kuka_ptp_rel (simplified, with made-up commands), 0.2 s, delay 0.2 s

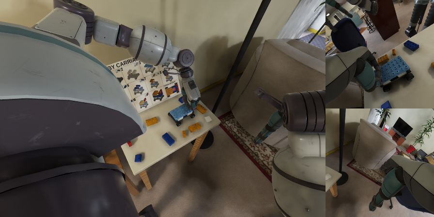R joints 57 9 -46 122 6 -115 49, 597 74 1000, 0 0 -100, 100 0 0, 119, tips 21 -14 152, 30 130 154, 6 130 155. L joints 77 78 -83 102 118 -54 -84, 518 410 820, 0 0 -100, -1 100 0, 0, tips 24 -49 133, 28 -64 134, 9 -55 80. Torso joints 497. Base. Head 58 53. Camera 144 63 1456, 31 51 -80, 85 -52 0

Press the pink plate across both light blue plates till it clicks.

L: PTP_REL {A1 0.72, A2 -0.09, A3 2.20, A4 -3.30, A5 0.59, A6 -0.26, A7 2.38}
L: GRIP(30.8)
L: SET_thumb({thumb_x 0.1, thumb_y 2.5, thumb_z 1.4})
L: SET_index({index_x 0.0, index_y -3.1, index_z -0.9})
L: SET_middle({middle_x 0.0, middle_y 0.8, middle_z 3.8})
